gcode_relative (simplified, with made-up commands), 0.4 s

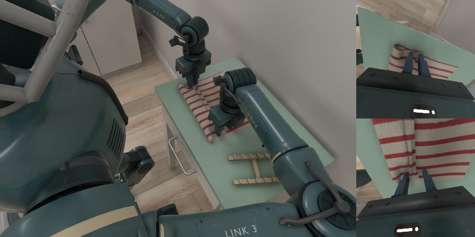R 427 -43 129, 1 0 -100, 100 9 1, 35. L 438 171 129, 2 0 -100, 99 11 2, 13. Base. Camera 148 -279 705, 25 49 -84, 88 -47 -1

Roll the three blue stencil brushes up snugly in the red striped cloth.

T1 G91 G1 X0.6 Y-1.6 Z27.9 A0.0 B-0.4 C0.0 S36.0
T2 G91 G1 X0.0 Y-1.9 Z23.4 A0.0 B0.0 C-0.2 S13.6
